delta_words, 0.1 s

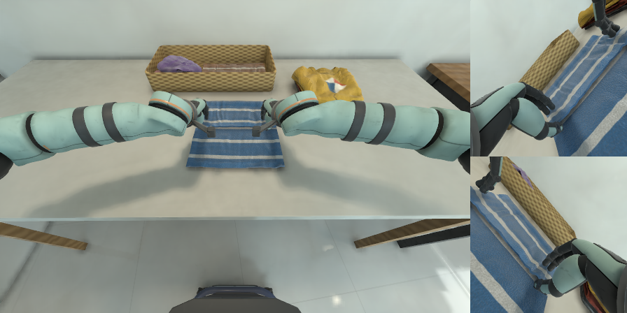R 95 364 391, -3 97 26, -11 -26 96, 26, tips 12 20 104, 18 58 105, 3 59 105. L -97 363 392, 3 96 27, -13 27 -95, 24, tips 12 -21 104, 18 -58 105, 3 -58 105. Base. Head 0 34. Camera 399, 0 81 58, 100 0 0

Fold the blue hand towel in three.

R near 2 tipnear 3 tipright 1 open 5t500498500i500502500m500502500 L near 2 tipnear 3 open 6t500502500i500498500m500498500 B500500500 E500500
